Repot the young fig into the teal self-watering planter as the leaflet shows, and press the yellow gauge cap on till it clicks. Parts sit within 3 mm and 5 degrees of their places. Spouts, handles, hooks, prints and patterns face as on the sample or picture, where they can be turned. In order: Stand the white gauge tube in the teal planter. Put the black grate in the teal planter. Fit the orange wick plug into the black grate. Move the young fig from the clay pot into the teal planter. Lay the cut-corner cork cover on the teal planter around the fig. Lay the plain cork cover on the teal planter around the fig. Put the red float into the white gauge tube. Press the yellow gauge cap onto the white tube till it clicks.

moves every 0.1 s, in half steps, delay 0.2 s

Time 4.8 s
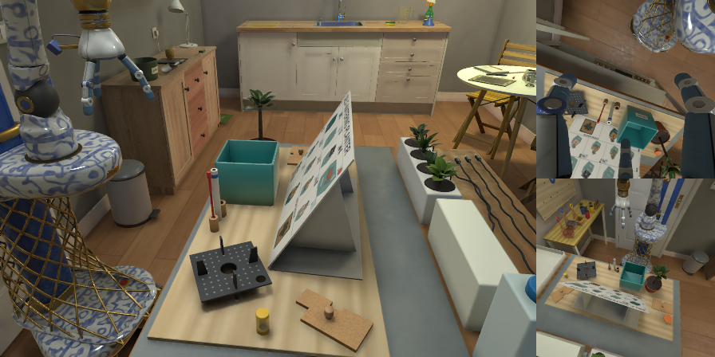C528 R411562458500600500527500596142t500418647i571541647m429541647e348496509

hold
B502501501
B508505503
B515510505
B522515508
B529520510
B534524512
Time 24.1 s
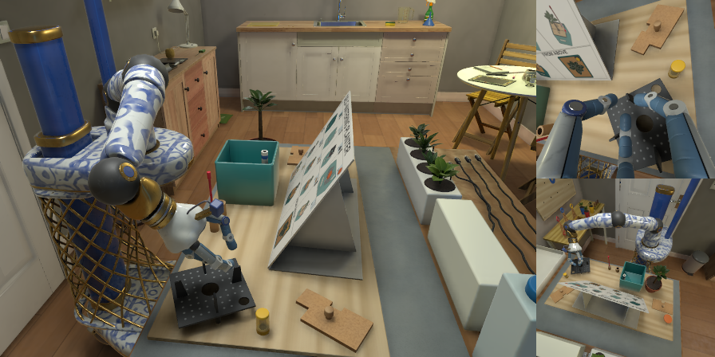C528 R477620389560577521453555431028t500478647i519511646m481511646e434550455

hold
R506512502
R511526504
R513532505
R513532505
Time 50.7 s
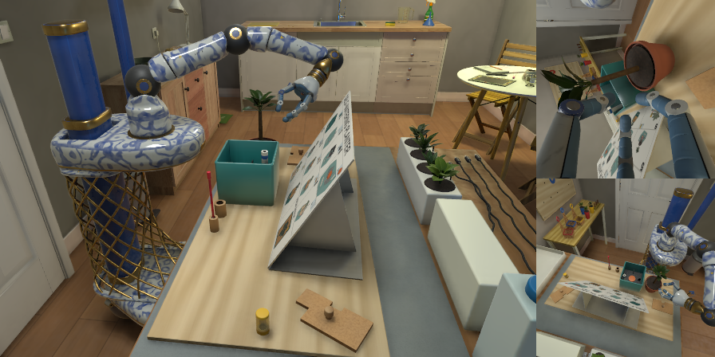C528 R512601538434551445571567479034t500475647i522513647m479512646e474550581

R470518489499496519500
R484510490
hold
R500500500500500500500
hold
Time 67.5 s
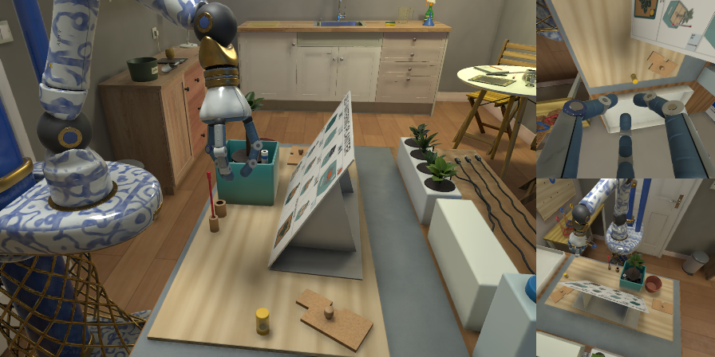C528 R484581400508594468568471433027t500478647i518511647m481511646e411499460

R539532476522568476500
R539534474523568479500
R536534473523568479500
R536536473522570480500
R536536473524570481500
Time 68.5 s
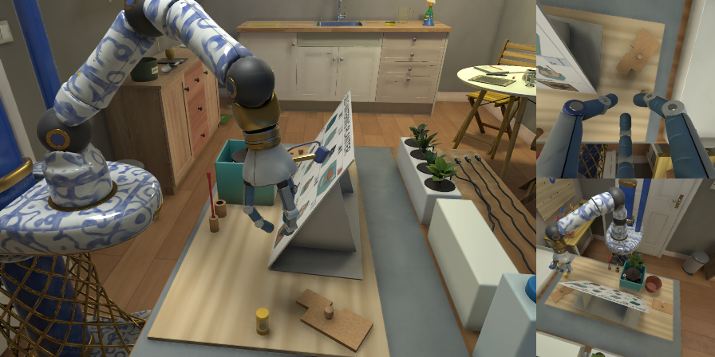C528 R505600385519598491441504419027t500478647i518511647m481511646e443518452

R533544468529568490500e532548459
R531544469531568492500
R532546471530568494500
R531546473530566494500
R529546474532564495500
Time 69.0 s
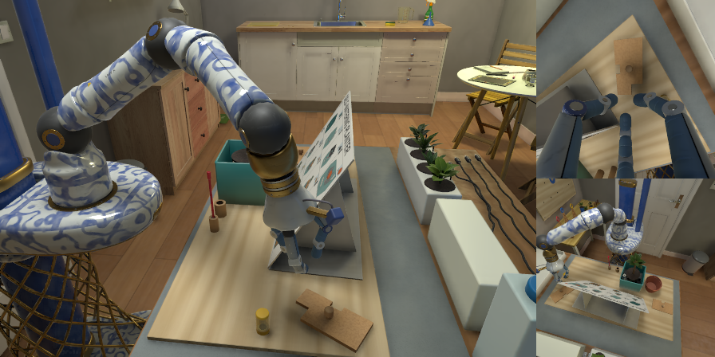C528 R514611377525597502408524469027t500478647i518511647m481511646e454533440

R523542479531558497500
R516534485526550499500
R511524493518536498500
R505516498511524500500
R503506499506512500500
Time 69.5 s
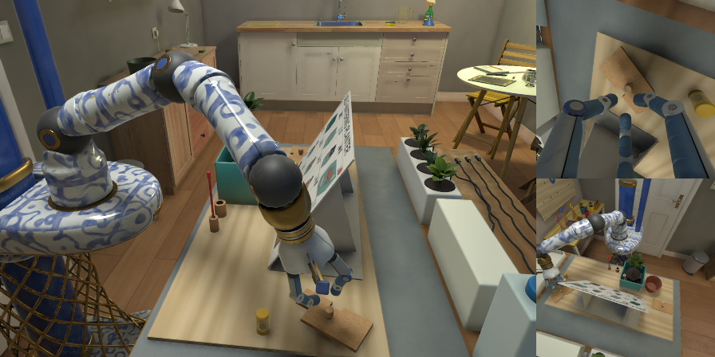C528 R522624370533594513411526538027t500478647i518511647m481511646e458545428

hold
hold
hold
R501514503
R506530502499500497500
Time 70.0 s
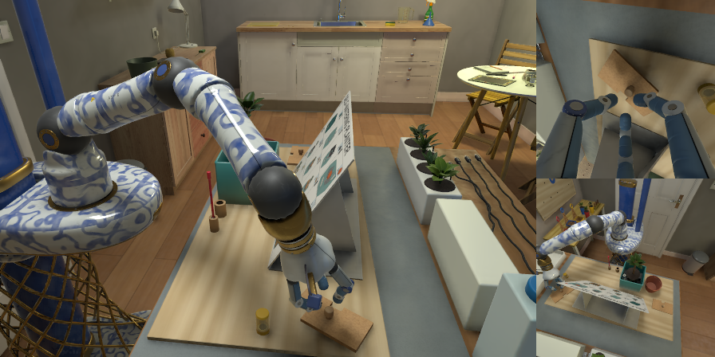C528 R523626370534593514416524549027t500478647i518511647m481511646e458546426

R508536503
R506534502
R506530502e508522501
R506526502
R503514503
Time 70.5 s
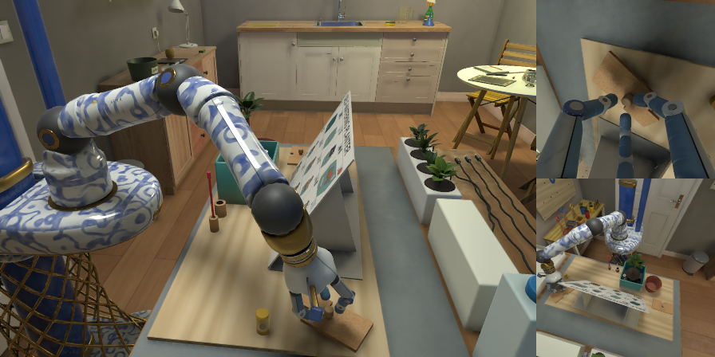C528 R524634370535592514416525549027t500478647i518511647m481511646e459550426

hold
R500500500
Rt500503500i497499500m502499500
Rt500505500i496497500m504498500
Rt500505500i495497500
Rt500505500i495497500m504498500
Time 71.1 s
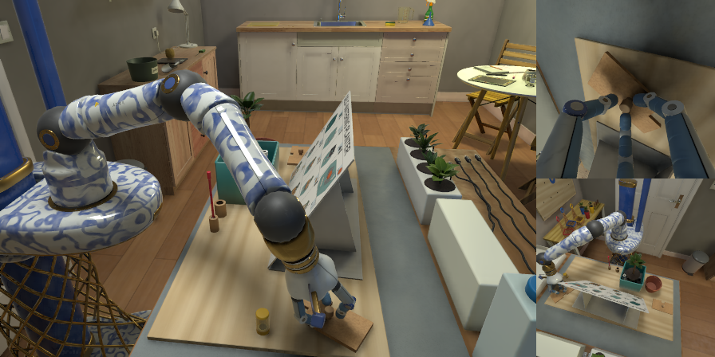C528 R525637371535592514416525549025t500480647i518510647m482510647e460552426

Rt500505500i495497500m504498500
Rt500505500i495497500m504498500
Rt500502499i497498498m503498499
Rt500505497i493496496m507496496
Rt500508495i489494493m511494493
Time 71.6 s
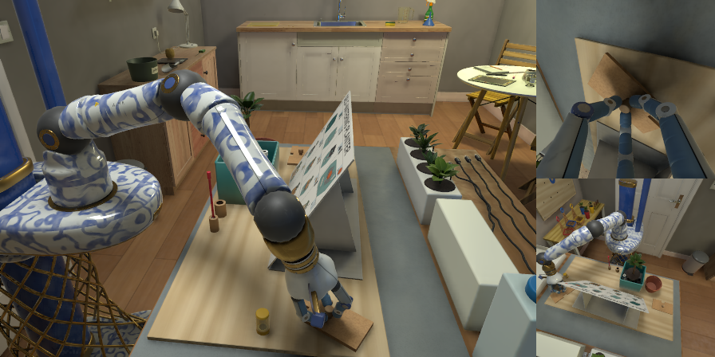C528 R525637371536592514416525549015t500485648i513507648m485508647e460552426

Rt500509495m511494493
Rt500508496
hold
hold
R500482500500498500500
R496462499502494501500
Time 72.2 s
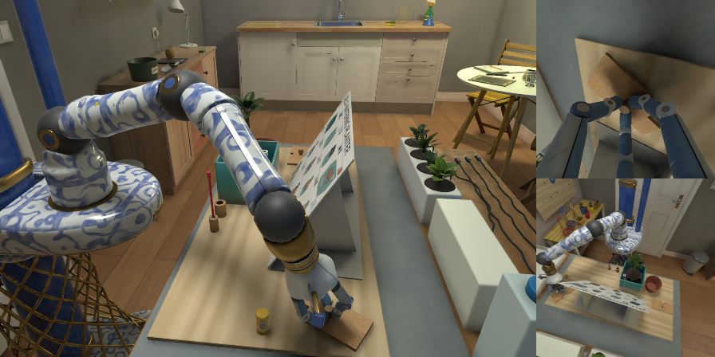C528 R525637371535593514416525549013t500486646i512507646m486508646e460552426

R485446499506480502500
R473434499508464503500t500506497i492496496m509495496
R450430503509454503500i493497496m507495496
R431430509511450504500i492496496m509495496
R421436518511448504500t500507497i490496495m510494495
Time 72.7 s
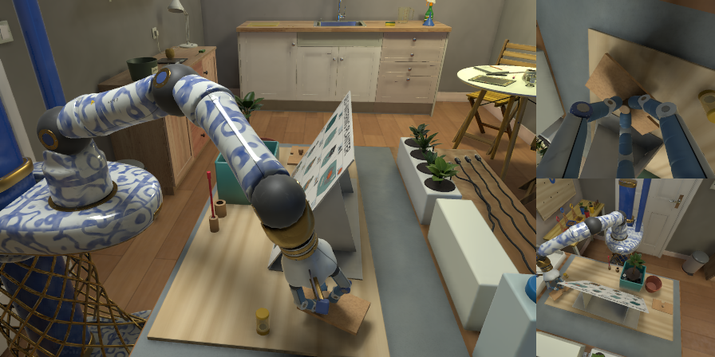C528 R522626371532592521410522537012t500486646i512506646m486508646e457548423

R419440528509448503500i490495495e482464502
R423444542509448503500
R430450557509446505500
R443456573507446505500m511494494
R457460587508448503500
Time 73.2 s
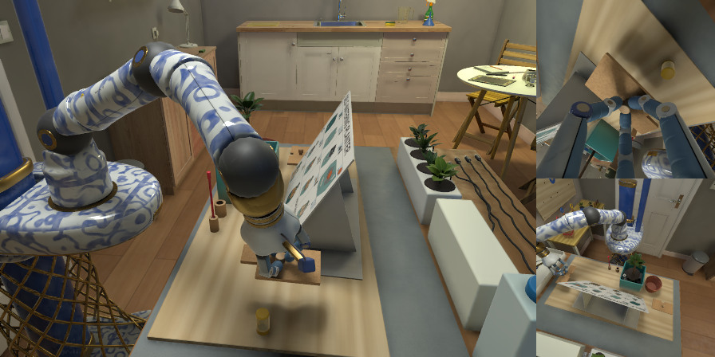C528 R501609378514590540402519493012t500486646i511507646m486508646e451538422

R470464600508448503500
R482470606507450505500
R495476613505454504500e494474568
R502480616505458504500e494478568
R508482618505460504500e492482563
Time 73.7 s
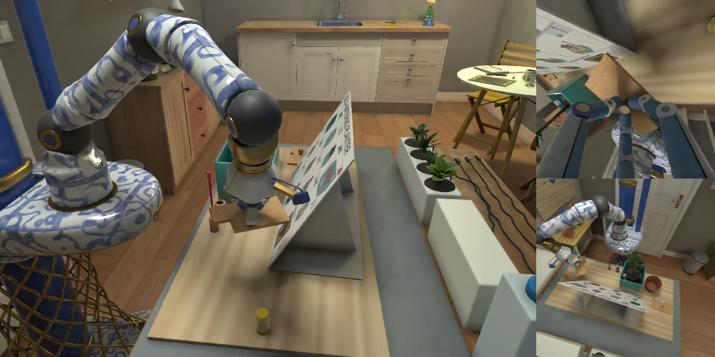C528 R490599402491588547416519449012t500486646i511506646m486508646e448526436

R513486616506462502500e492488557
R517488617506464502500t500506497i492497496m509494495e494494556
R517490617506466502500t500505497i494498497m507495496e498500552
R518492618506468502500
R520494618506468502500
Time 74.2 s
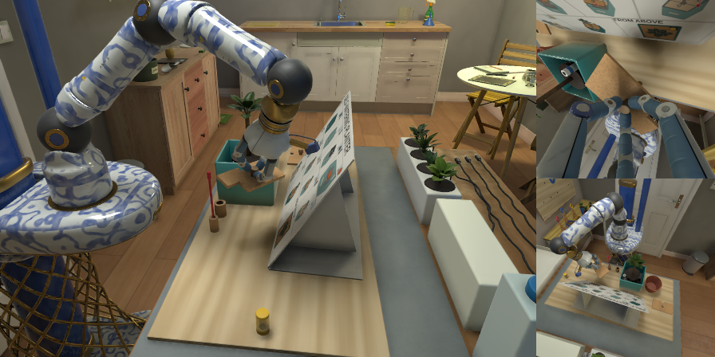C528 R493594434472586543440519423012t500486646i511506646m486508646e446521453

R520496618504468501500i493497497m508495496
R518498618506468502500
R516500613506468502500
R514502605506468502500t500506497i492496496m510495495
R508504588506472500500t500507497i491496495m511494494
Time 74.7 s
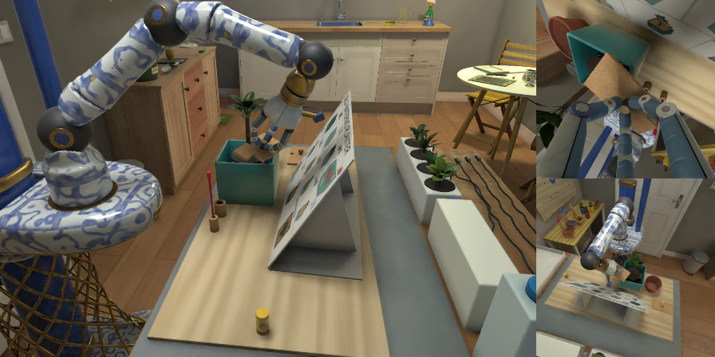C528 R498593466458584535466522408013t500486646i511507646m486507646e447525466

R503506567506476500500i491495495
R496508541506480502500i493496496m510495495
R494508523504484501500t499505498i495497497m508496496
R495504509
R497500501502498501500
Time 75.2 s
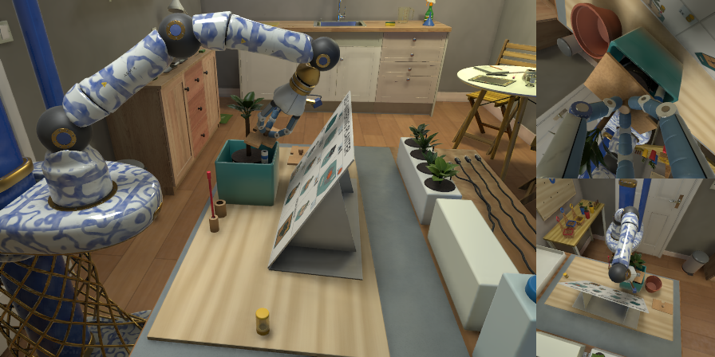C528 R500594487449582527489525404012t500486646i511506646m486507646e451532474

hold
hold
R497510503500496500500
R492522504498490499500
R493526502498492495500
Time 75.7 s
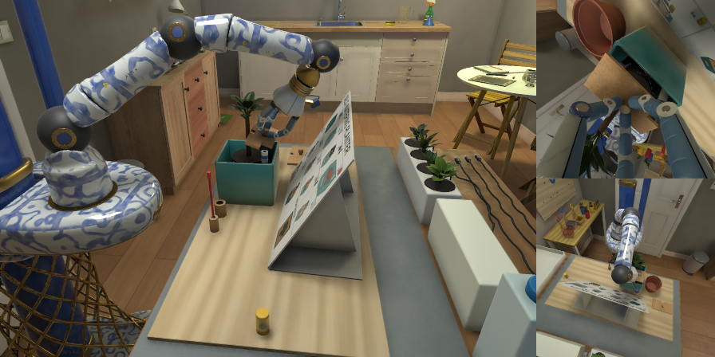C528 R499595488447581525494526404013t500486646i512507646m486508646e451533474

R494526500497498490500
R496526500499500487500e478482520
R496526500497500486500t499506497i492497496m510494495
R497522501498500489500t499507497i491496496m511494495
R498518499500500489500i490496495m511493494
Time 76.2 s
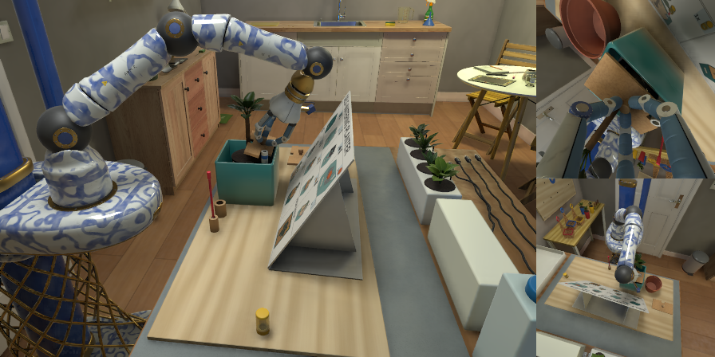C528 R497602489451585522500525403013t500486646i512507646m486508646e449531478

R500516500499500491500t499505498i494498498m508495496
R502510501498500493500t499505498
Rt499505498
Rt499505498
R500502500
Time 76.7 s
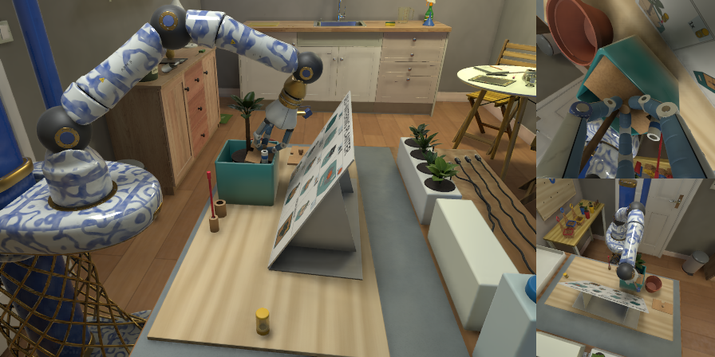C528 R497607489459589520502523403013t500486646i512507646m486508646e445528480

hold
Rt499504498i496498498m507497497
Rt500501499i499499499m502499499
Rt500499500i501500500m500501500
Rt500499500i501501500m499501500
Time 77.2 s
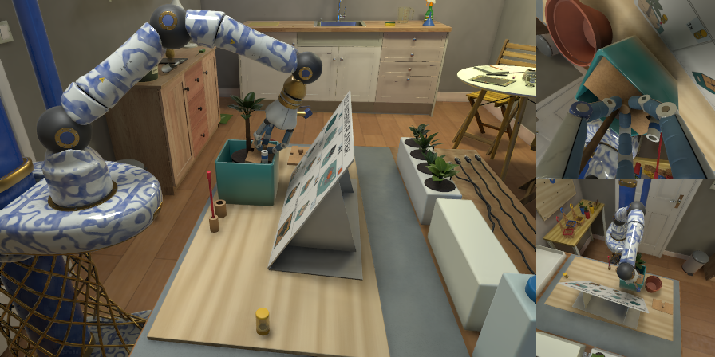C528 R497607489459589520503523403013t500486646i512507646m486507646e445528480

Rt500498500i502502500m499501500
Rt500498500i502502500m498501500
Rt500496500i504502500m496502500
Rm497502500
Ri504502501
Ri504502501
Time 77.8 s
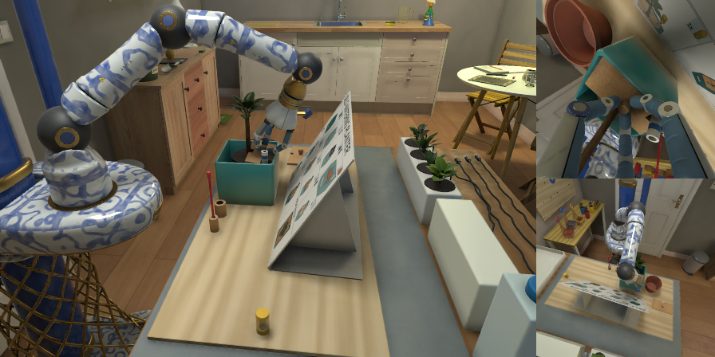C528 R497607489459589520503523403019t500482646i514508646m483509646e445528480

Rm501499500
Ri504502501
Ri504503501
Ri505503502
hold
R501498498i505503502
R503488497508500501500i505503502
R508476495514500503500
R514470492516500502500i502501500
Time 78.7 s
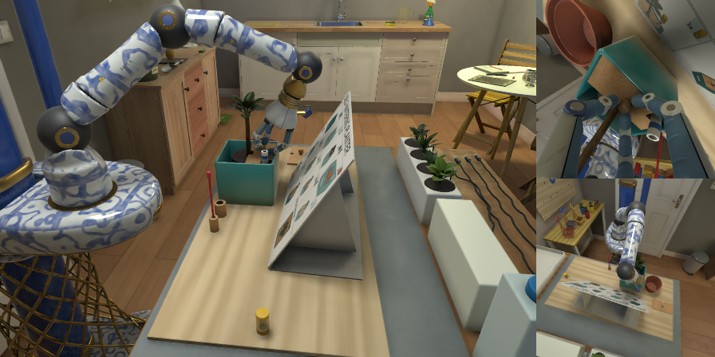C528 R497607489459589521503524403024t500480646i517510646m482510646e445528480

R522472491513498499500t500499500i499500499m500501500
R538478490505496493500i499499499
R551484489493496489500m499501500
R556474493489500483500
R553464496488502481500
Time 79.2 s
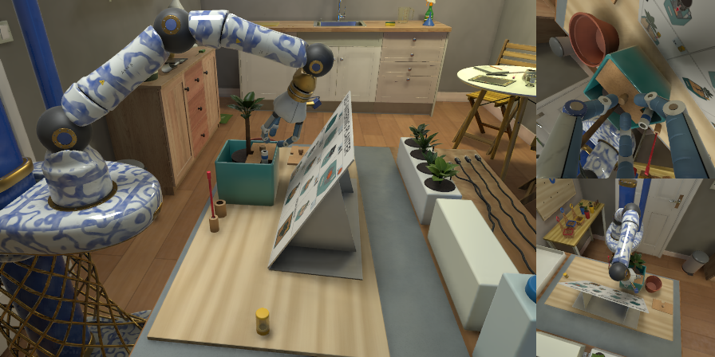C528 R505600487461588528505532406026t500479646i519511647m482510646e448529474

R540468500491502484500
R527480501493504489500
R515490501
R504496500
hold
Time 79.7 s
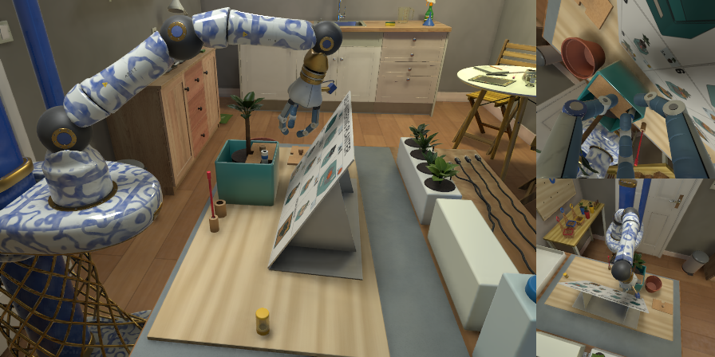C528 R516593486473594520507523403027t500479646i519511646m481511646e451533474

hold
hold
B500503500
B500509500
B500516500
B500522500
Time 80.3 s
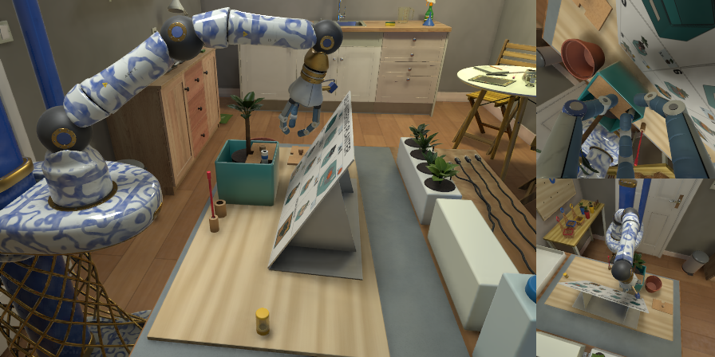C528 R516593486473594520507523403027t500479646i519511646m481511646e452533474

B500527500
B500532500
B500537500
B500542500
B500545500
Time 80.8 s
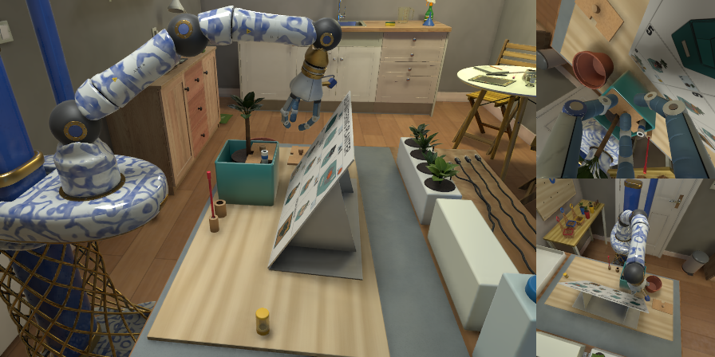C528 R518593499473594520507523403027t500479646i519511646m481511646e453533487

B500548500
B500550500
B500551500
B500551500
B500551500
